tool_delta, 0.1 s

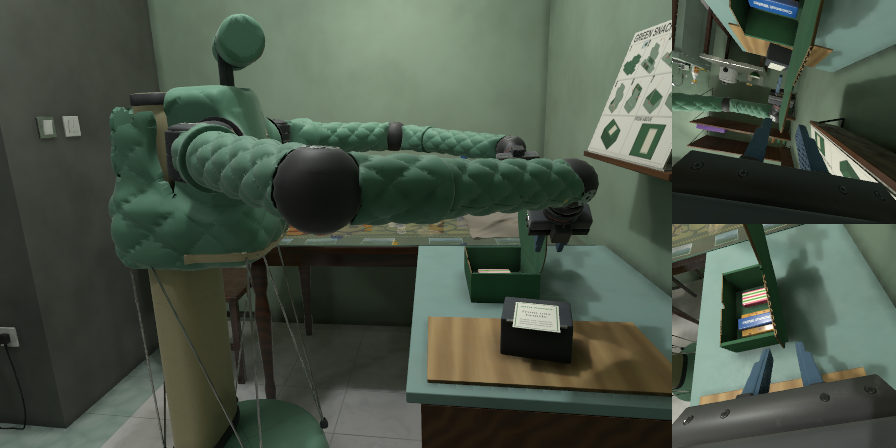R 441 298 963, 13 75 65, 98 -1 -19, 32. L 499 185 1263, -19 24 -95, 98 -1 -20, 34. Base. Camera 463, -1 23 97, 100 6 0

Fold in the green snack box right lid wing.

R520502524500499500500 L501501523499500500500 B500500500
